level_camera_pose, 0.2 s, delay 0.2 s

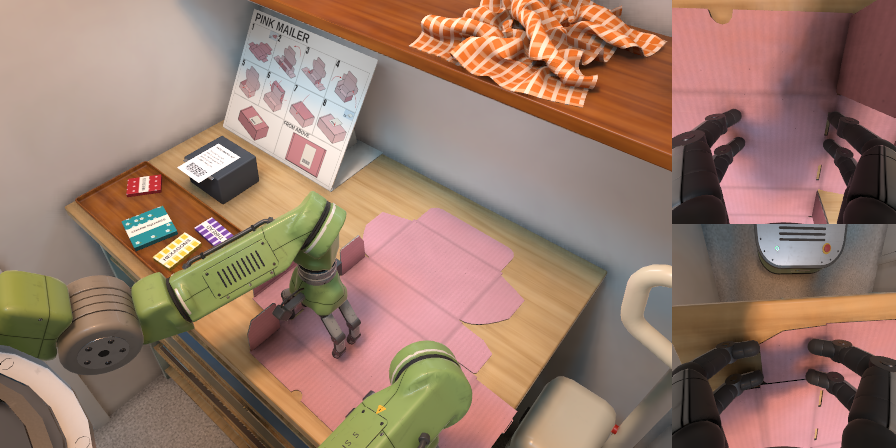R 76 778 295, -10 99 9, -72 -14 68, 47, tips 18 -31 130, 18 32 131, -18 31 131, -18 -31 131. L -30 763 503, 1 100 0, -72 0 69, 96, tips 18 57 146, 18 -56 146, -18 -55 146, -18 57 147. Base. Camera 1580, 0 71 70, 100 0 0
R519694324490599509428486568047t500500500i500500500m500500500r500500500 L492691376501600500428500569096t500500500i500500500m500500500r500500500 B500500500

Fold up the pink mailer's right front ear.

R517694326490599509428486568045t500500501i500497499m500497499r500502499 L492694376500600500427500569096t500499500i500499500m500500501r500499500
